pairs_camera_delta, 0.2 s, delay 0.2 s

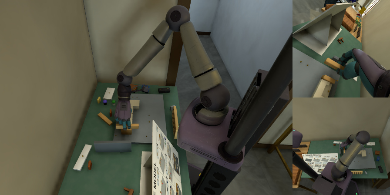R -96 139 942, -4 73 68, -1 68 -73, 10, tips 15 34 124, 25 58 125, 6 60 125, -10 43 56, -22 41 51. Base. Camera 889, 4 -73 -68

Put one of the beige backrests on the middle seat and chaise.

position x=-7 y=-37 z=+40 rotation rx=-0.6 ry=+14.1 rz=+13.4 grip=-10 thumb thumb_x=+4 thumb_y=+24 thumb_z=-10 index index_x=-3 index_y=-13 index_z=-5 middle middle_x=+0 middle_y=-10 middle_z=-5 ring ring_x=+0 ring_y=-1 ring_z=+0 little little_x=+1 little_y=+0 little_z=+0
